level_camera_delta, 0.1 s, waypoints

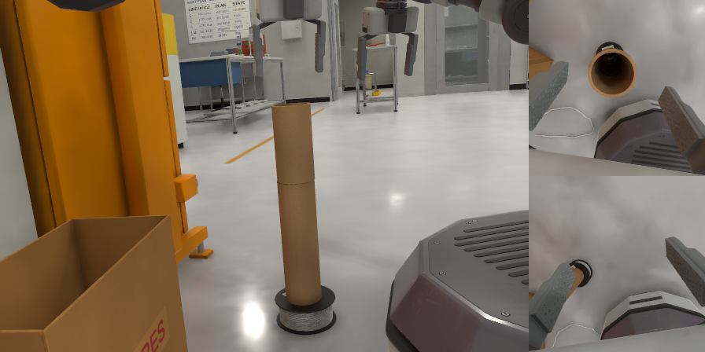R 274 14 1071, -5 97 25, 98 0 20, 104. L 48 -11 890, -4 97 25, 99 0 17, 104. Camera 513, -2 21 98, 100 8 0

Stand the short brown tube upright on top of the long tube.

done
